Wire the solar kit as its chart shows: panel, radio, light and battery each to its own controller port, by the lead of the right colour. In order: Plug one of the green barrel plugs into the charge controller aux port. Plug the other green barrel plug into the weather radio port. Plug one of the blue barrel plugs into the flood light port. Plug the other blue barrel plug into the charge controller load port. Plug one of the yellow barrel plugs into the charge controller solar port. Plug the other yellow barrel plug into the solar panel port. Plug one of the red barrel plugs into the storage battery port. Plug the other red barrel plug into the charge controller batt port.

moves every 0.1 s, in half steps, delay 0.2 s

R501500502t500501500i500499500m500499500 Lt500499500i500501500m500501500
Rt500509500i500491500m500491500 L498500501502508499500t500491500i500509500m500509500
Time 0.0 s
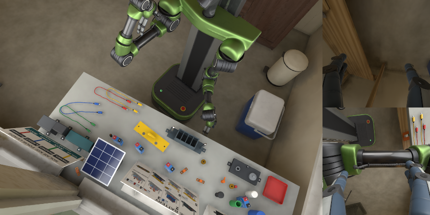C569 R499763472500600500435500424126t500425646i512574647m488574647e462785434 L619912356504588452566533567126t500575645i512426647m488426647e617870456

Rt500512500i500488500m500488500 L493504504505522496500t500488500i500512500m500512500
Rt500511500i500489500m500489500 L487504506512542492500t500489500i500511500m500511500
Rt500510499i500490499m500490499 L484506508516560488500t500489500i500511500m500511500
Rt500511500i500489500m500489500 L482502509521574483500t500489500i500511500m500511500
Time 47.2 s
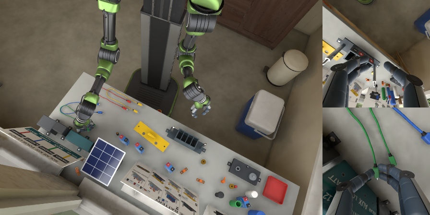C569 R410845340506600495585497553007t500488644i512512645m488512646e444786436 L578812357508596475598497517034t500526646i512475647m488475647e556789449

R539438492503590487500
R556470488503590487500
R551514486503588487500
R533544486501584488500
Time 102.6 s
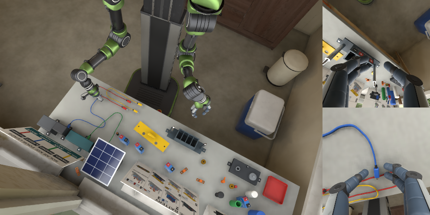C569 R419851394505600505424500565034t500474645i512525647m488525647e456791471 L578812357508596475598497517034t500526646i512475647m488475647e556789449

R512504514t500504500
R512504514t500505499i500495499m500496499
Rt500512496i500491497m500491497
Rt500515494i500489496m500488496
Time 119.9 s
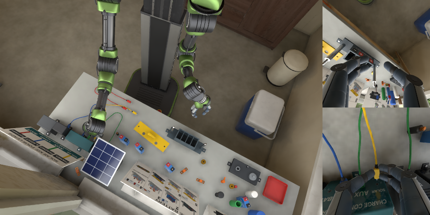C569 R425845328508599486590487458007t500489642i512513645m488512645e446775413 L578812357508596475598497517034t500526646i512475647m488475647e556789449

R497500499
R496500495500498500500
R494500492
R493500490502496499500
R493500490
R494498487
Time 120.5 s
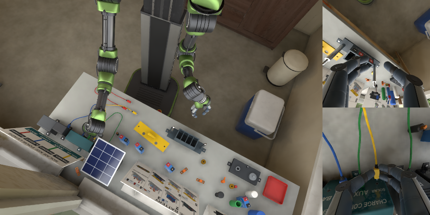C569 R424845327508599486590487458007t500489642i512513645m488512645e446774412 L578812357508597475598497517034t500526646i512475647m488475647e556789449

R495498489t500516493i500484493m500484493
R493498490
R493498490
R492498488
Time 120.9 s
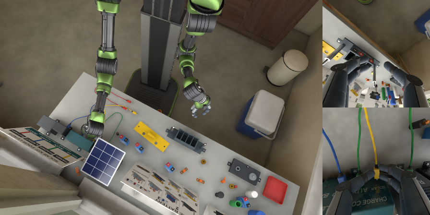C569 R423845325509599488590487459007t500489642i512513645m488512644e445772409 L578812357508596475598497517034t500526646i512475647m488475647e556789449

R491498487
R490498485
R489498483
R489498481
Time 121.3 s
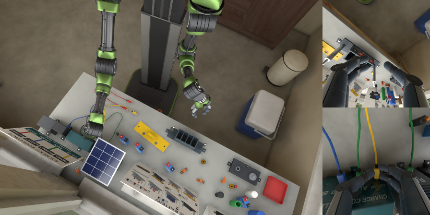C569 R423845324509599488590487459007t500489642i512513645m488512644e444770407 L578812357508596475598497517034t500526646i512475647m488475647e556789449

R488498479
R489500481
R488498479t500517491i500485494m500485494
hold
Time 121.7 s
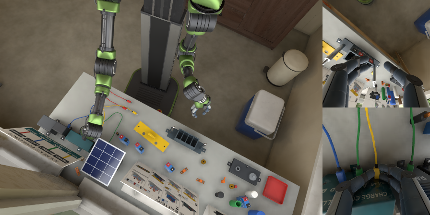C569 R422845322509599488590487459007t500489642i512513645m488512644e444769405 L578812357508596475598497517034t500526646i512475647m488475647e556789449

hold
hold
hold
R494500487
R498500496
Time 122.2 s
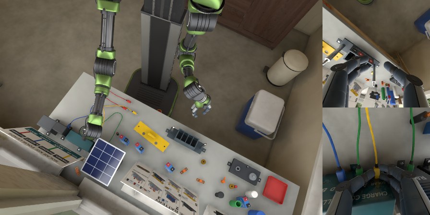C569 R422845322509599489590487460007t500489642i512514645m488513645e444768404 L579812358508596475598497517034t500526646i512475647m488475647e556789449

R501500502
R503500505
R503500505
hold
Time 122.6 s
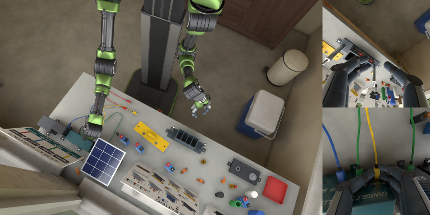C569 R422845322509599488590487459007t500489642i512514645m488513645e444769405 L578812357508596475598497517034t500526646i512475647m488475647e556789449

hold
hold
hold
hold
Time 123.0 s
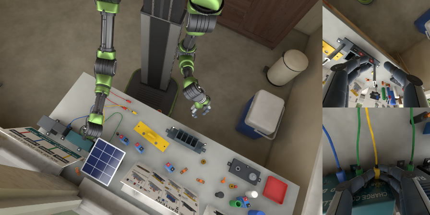C569 R422845323509599487590487459007t500489642i512514645m488513645e444770407 L578812357508597475598497517034t500526646i512475647m488475647e556789449

R501500502
R500500500
R499500498
R498498496
hold
Rt500513495i500488496m500488496
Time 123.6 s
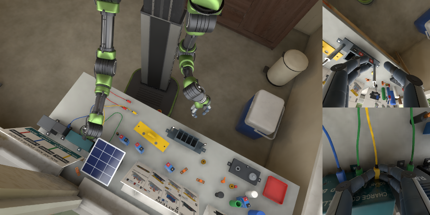C569 R422845323509599487590487459007t500489642i512514645m488513645e444770406 L578812357508596475598497517034t500526646i512475647m488475647e556789449

R499500498t500504499i500496499m500496499
R500500500t500499500i500500499m500501500
Rt500500499i500500499m500500499
Rt500501499
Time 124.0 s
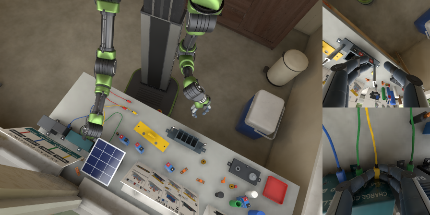C569 R422845323509599488590487459009t500488643i512514645m488513645e444770406 L578812357508596475598497517034t500526646i512475647m488475647e556789449

Ri500499500m500499500
Rt500494503i500504502m500504502
Rt500497502i500501501m500501501
Rt500501501i500498500m500498500
R500486509t500502499i500498499m500499499
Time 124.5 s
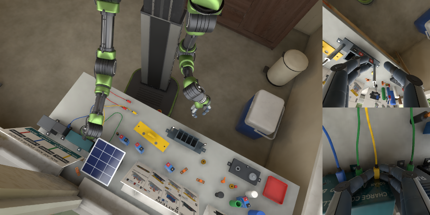C569 R422845322509599487590487459013t500485643i512517646m488515645e444770406 L578812357508596475598497517034t500526646i512475647m488475647e556789449

R503466521t500501499i500500499
R511452537500486500500t500499499m500501500
R524452553502462504500i500501500m500502500
R541462556503436505500t500492501i500506501m500508501
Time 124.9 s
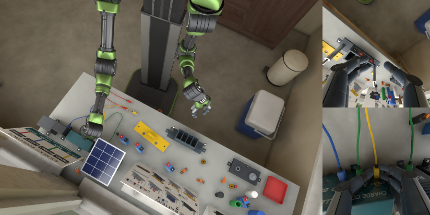C569 R422843324509599487590487459011t500486643i512515645m488514645e445773410 L578812357508597475598497517034t500526646i512475647m488475647e556789449

R557472548504422507500t500492502i500507501m500508501
R570480535504414509500t500492502i500506501m500507501
R577486520504412509500
R581490511503410510500i500502501m500502501
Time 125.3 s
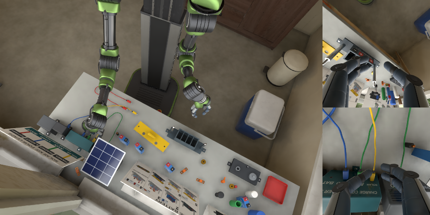C569 R429836332510599492599490492024t500479644i512521646m488521646e449781422 L578812357508596475598497517034t500526646i512475647m488475647e556789449

R583490506500412509500
R582494504499412507500t500499501
R580496503497414508500
R571506503496422506500
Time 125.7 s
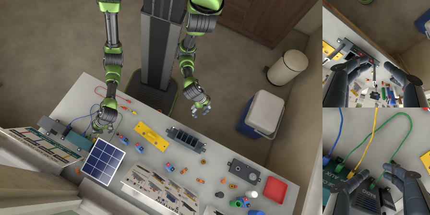C569 R442835334507600498591495541030t500476645i512523647m488523647e453784429 L578812357508597475598497517034t500526646i512475647m488475647e556789449

R557518503496430506500
R539528503495446504500
R521534503497462504500
R510530502498478501500
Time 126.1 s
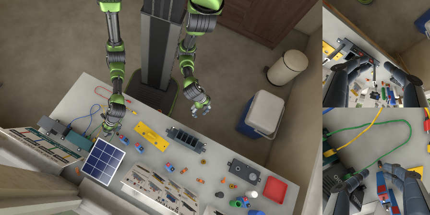C569 R453836334503600499565499576031t500475646i512523647m488523647e455786434 L578812357508597475598497517034t500526646i512475647m488475647e556789449

R503520501
R501508502
hold
hold
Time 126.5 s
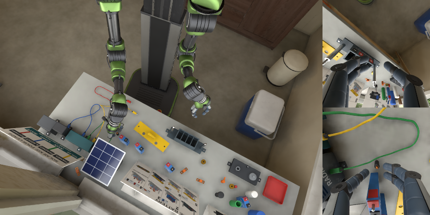C569 R455841334502600499555500584031t500475646i512523647m488523647e455786436 L578812357508597475598497517034t500526646i512475647m488475647e556789449

hold
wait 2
R499512503
R500526504
R502538504
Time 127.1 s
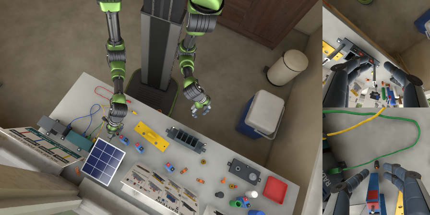C569 R455841334503600498555500584031t500475646i512523647m488523647e455786436 L578812357508597475598497517034t500526646i512475647m488475647e556789449

R502540504
R501534502
R501526502
R500516500
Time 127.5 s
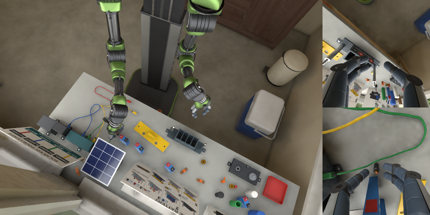C569 R456848334503600499555500584031t500475646i512523647m488523647e455786436 L578812357508597475598497517034t500526646i512475647m488475647e556789449

hold
hold
R499500503t500505500i500496500m500496500
Rt500506500i500495500m500495500
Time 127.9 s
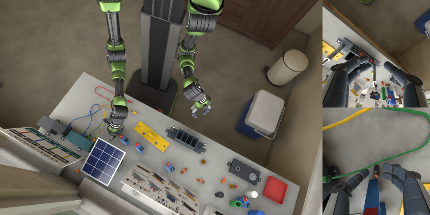C569 R456850334503600498555500584031t500475646i512523647m488523647e455786435 L578812357508597475598497517034t500526646i512475647m488475647e556789449

Rt500506500i500495500m500495500
Rt500506500i500495500m500495500
Rt500506500i500495500m500495500
Rt500506500i500495500m500495500
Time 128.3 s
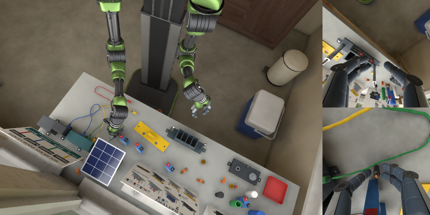C569 R456850334503600498555500584021t500481646i512519647m488519647e455786435 L578812357508597475598497517034t500526646i512475647m488475647e556789449

Rt500506500i500495500m500495500
Rt500506500i500495500m500495500
Rt500506500i500495500m500494500
Rt500501500i500494500m500499500
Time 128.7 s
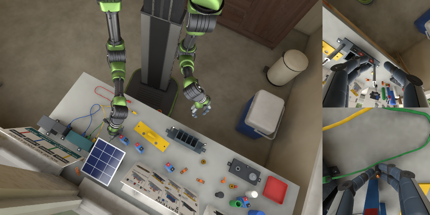C569 R456850334503600498555500584007t500489646i512513647m488513647e455786436 L578812357508597475598497517034t500526646i512475647m488475647e556789449

Rt500504498i500498499m500497499
Rt500508496i500496498m500494497
Rt500507497i500498498m500495498
R501494502
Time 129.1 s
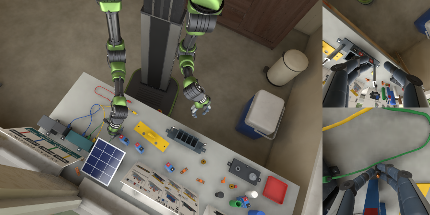C569 R456850334503600498555500584005t500490646i512511647m488512647e455786436 L578812357508597475598497517034t500526646i512475647m488475647e556789449

R501490502t500505498
Ri500497499m500495498
hold
hold
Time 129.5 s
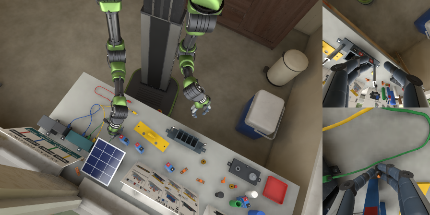C569 R456849334503600498555500584005t500490646i512512647m488513647e455786436 L578812357508597475598497517034t500526646i512475647m488475647e556789449

R498498501
Ri500496499
hold
Rm500494498
Rt500506497i500496498
hold
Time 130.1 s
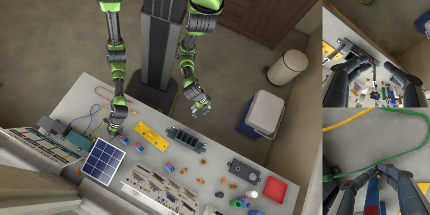C569 R456849334503600498555500584005t500490646i512511647m488513647e455786436 L578812357508597475598497517034t500526646i512475647m488475647e556789449

hold
R499478503
R497454504
R495420504
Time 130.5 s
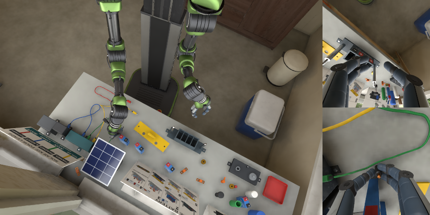C569 R456848334503600498555500584004t500490645i512511646m488513647e455786436 L578812357508597475598497517034t500526646i512475647m488475647e556789449

R489394510
R469374519500504500500
R443368534500512500500i500495498m500493497
R411380550500522500500
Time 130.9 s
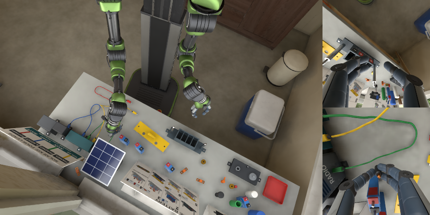C569 R454833335503600498555500583004t500490645i512511646m488513647e455787437 L578812357508597475598497517034t500526646i512475647m488475647e556789449

R389396564500532500500
R372410571502540499500
R365418575502544499500
R363422576503544501500
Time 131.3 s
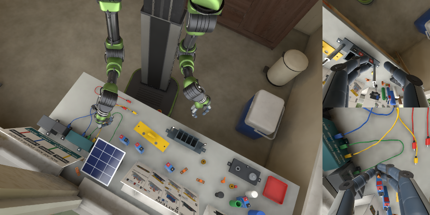C569 R440817342502600497565501576004t500490645i512511646m488512647e452788439 L578812357508597475598497517034t500526646i512475647m488475647e556789449

R363424576501544502500
R369426573501544502500
R378430569501542502500
R391438560503536501500
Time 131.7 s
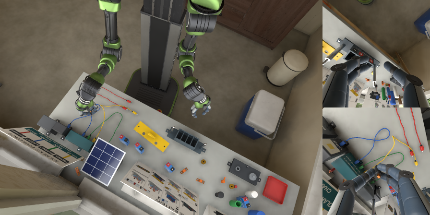C569 R416803355502600496583500556004t500490645i512511646m488512647e446788441 L578812357508597475598497517034t500526646i512475647m488475647e556789449

R406446553503530501500
R423456542503522501500
R441464534501516502500
R462476523
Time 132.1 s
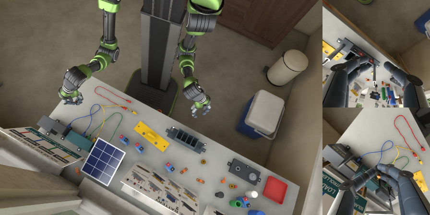C569 R400794364502600497592500540004t500490645i512511646m488512647e441787439 L578812357508596475598497517034t500526646i512475647m488475647e556789449

hold
hold
hold
hold
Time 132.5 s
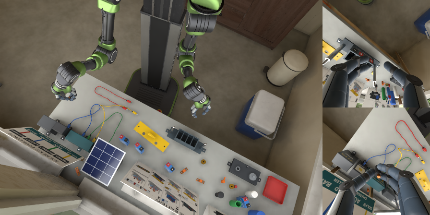C569 R395791367501600497593500536004t500490645i512511646m488512647e439786438 L578812357508596475598497517034t500526646i512475647m488475647e556789449

L501498502
R501492502e499492498 L501492502e500492500
R501478502e500478500 L501478502e500480500
R501462502e500462500 L501462502e500462500
R501446502e498450496 L501446502e501452497
R501434502e496444493 L501436502e499448494
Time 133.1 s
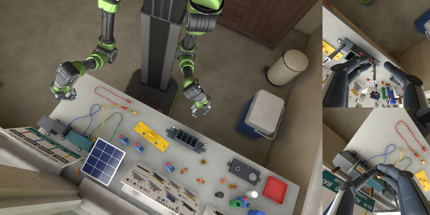C569 R395789367501600497593500536004t500490645i512511646m488512647e439784438 L578810357508596475598497517034t500526646i512475647m488475647e556787449

R501432502e496442493 L501434502e501448493
R501436502e497444495 L501438502e500446496
R501442502e499444498 L501442502e501446497
R501446502e500444500 L501446502e500446500
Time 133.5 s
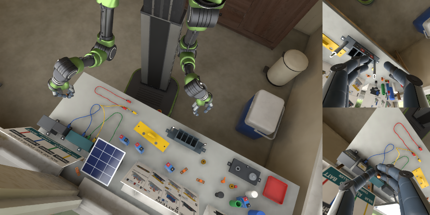C569 R395779367501600497593500536004t500490645i512511646m488512647e439775437 L578800357508596475598497517034t500526646i512475647m488475647e556778448

R501444502e500444500 L501444502e500446500
R501444502e500444500 L501444502e500444500
R501442502e500444500 L501444502e500444500
R501444502e500444500 L501444502e500444500
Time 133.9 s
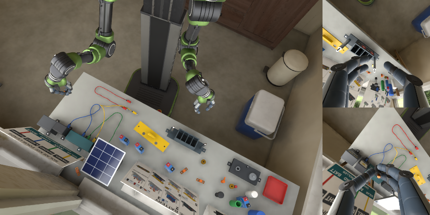C569 R395770367501600497593500536004t500490645i512511646m488512647e439766437 L578791357508596475598497517034t500526646i512475647m488475647e556769448

R501450502e501446502 L501450502e501444502
R501460502e504450507 L499460503e500446504
L499476503e500464504
hold
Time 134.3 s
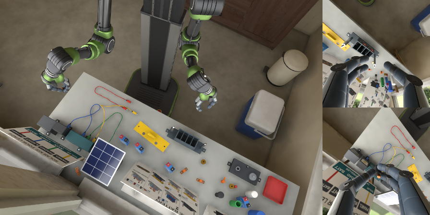C569 R395761367501600497593500536004t500490645i512511646m488512647e439757437 L578782357508596475598497517034t500526646i512475647m488475647e556760448

hold
R499496503
hold
hold
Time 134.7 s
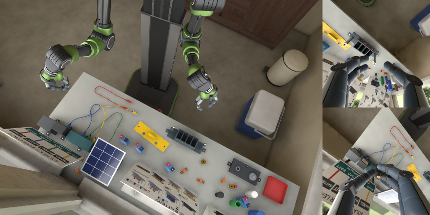C569 R395759367501600497593500536004t500490645i512511646m488512647e439755438 L578780357508597475598497517034t500526646i512475647m488475647e556758449

hold
B500497496
B498489483
B495477465
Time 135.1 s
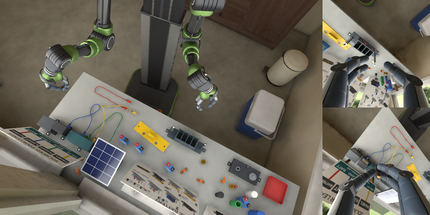C569 R394759367501600497593500536004t500490645i512511646m488512647e439755438 L578780357508597475598497517034t500526646i512475647m488475647e556758449

B493468450
B493464445
B493467450
B495475464
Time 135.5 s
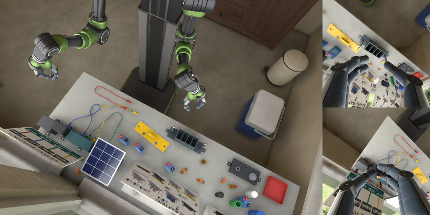C569 R372759390500600497597500523004t500490645i512511646m488512647e426755455 L552780356504596474600497504034t500526646i512475647m488475647e543758450

B498489482
hold
hold
hold
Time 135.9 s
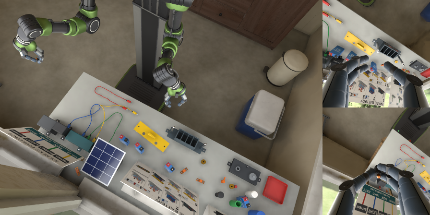C569 R360759404501600496599500516004t500490645i512511646m488512647e419755464 L538779358503596474600496497034t500526646i512475647m488475647e535758451

hold
hold
L494494510
hold
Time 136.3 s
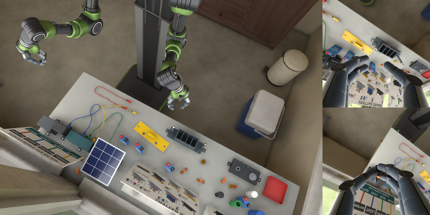C569 R362759402500600497599500517004t500490645i512511646m488512647e420755463 L540780356502597474600497497034t500526646i512475647m488475647e536758451

hold
hold
hold
R503498501
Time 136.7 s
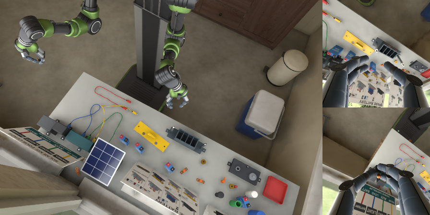C569 R361759403500600497599500517004t500490645i512511646m488512647e419755463 L539780357503596474600497497034t500526646i512475647m488475647e536758451

hold
Rt500505499m500492497 L497500504
L481518507500492500500
L460542513503482501500
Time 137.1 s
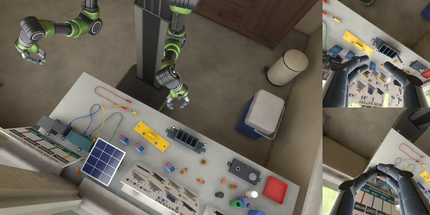C569 R361759403500600497599500517004t500490645i512511646m488512647e420755463 L539780356503596474600497497034t500526646i512475647m488475647e536758451

L428572522496476506500
L405596529487474511500
L388614535481474520500
L381620538479472530500
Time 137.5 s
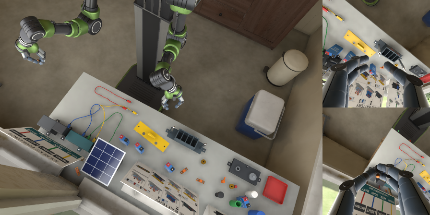C569 R362759402500600497599500517005t500489646i512511646m488511647e420755463 L530790359504596472600499509034t500526646i512475647m488475647e540757451

L379624539487460537500
L378624538499448543500
L377626536510436542500
R500500500t500507497i500497499m500493497 L376624534519430540500
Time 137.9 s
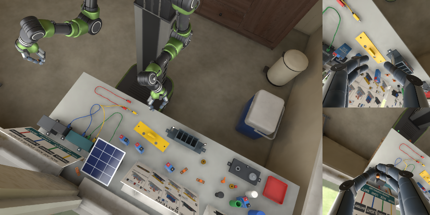C569 R362759403500600497599500517005t500489646i512511646m488511647e420755463 L512807364495593464596514524034t500526646i512475647m488475647e545756452

L376624534527426532500
L380620532533426522500
L400614527538434506500
L425606519541446493500
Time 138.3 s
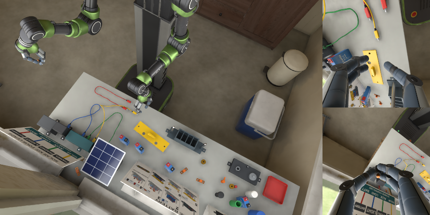C569 R361759402500600497599500517004t500490646i512511646m488512647e419755463 L489831369490595471571527565034t500526646i512475647m488475647e539759439

L453580509538464486500
L475554503532480484500
L491526500521492488500
L498510501
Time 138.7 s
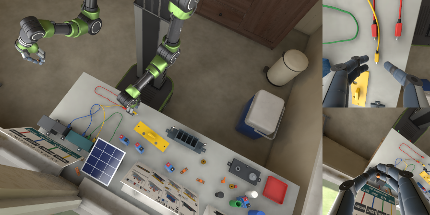C569 R361759402500600497599500517004t500490646i512511646m488512647e420755463 L480846372502599490554508584034t500526646i512475647m488475647e524759423

L501502502
hold
hold
hold
